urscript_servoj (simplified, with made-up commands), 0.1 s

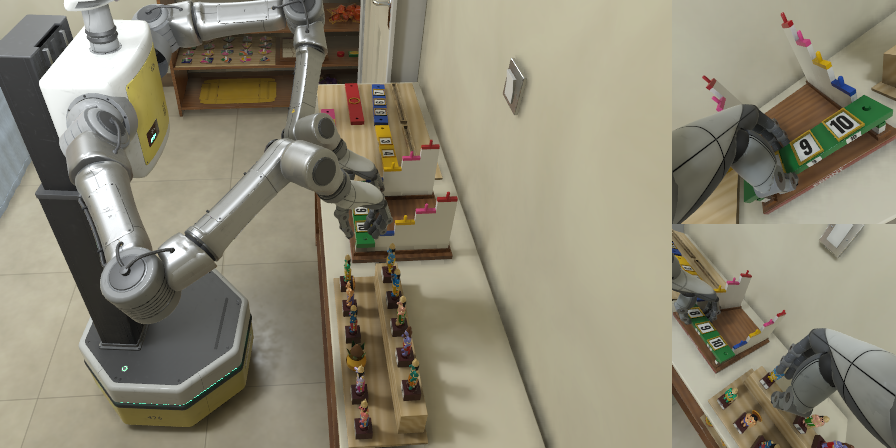R joints 44 72 -25 118 76 -75 23, 630 -338 236, 0 0 -100, 90 44 1, 28, tips 15 29 134, 25 72 135, 6 73 135, -11 73 131. L joints 97 29 -109 108 47 -67 124, 637 -50 64, 2 -4 -100, -100 -9 -1, 39, tips 14 -22 134, 25 -77 136, 6 -78 135, -11 -77 131. Torso joints 669. Base. Camera 605 -1189 1045, -2 73 -68, 100 4 1
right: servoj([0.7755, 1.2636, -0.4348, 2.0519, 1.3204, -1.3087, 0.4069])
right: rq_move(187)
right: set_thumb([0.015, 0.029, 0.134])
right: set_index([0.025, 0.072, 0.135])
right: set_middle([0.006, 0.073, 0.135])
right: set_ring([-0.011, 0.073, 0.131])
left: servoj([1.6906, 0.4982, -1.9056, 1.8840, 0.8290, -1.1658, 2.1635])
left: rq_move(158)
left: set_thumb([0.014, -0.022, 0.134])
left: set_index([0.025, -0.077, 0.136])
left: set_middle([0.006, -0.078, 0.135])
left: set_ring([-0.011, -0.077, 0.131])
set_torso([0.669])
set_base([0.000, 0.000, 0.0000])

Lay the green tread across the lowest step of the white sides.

right: servoj([0.7762, 1.2630, -0.4354, 2.0508, 1.3202, -1.3091, 0.4063])
right: rq_move(186)
right: set_index([0.025, 0.073, 0.135])
right: set_middle([0.007, 0.073, 0.135])
right: set_ring([-0.011, 0.074, 0.131])
left: rq_move(152)
left: set_thumb([0.014, -0.020, 0.134])
left: set_index([0.025, -0.078, 0.136])
left: set_middle([0.006, -0.079, 0.135])
left: set_ring([-0.011, -0.078, 0.131])
set_base([0.000, 0.000, 0.0004])
